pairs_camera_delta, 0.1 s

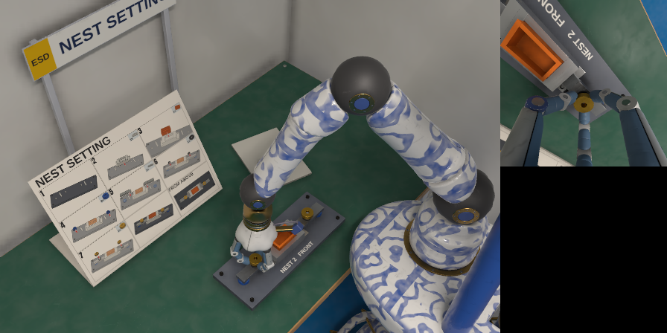R 13 215 1347, -1 66 75, -43 68 -60, 22, tips 0 -19 145, 17 9 146, -16 11 146. Base. Camera 1214, 0 -66 -75

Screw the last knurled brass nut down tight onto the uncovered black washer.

position x=+0 y=+1 z=+0 rotation rx=+0.1 ry=+18.5 rz=+21.0 grip=-15 thumb thumb_x=-1 thumb_y=+14 thumb_z=-7 index index_x=-20 index_y=-7 index_z=-10 middle middle_x=+20 middle_y=-11 middle_z=-12 | base forward=+0 left=+0 turn_left=+0.0
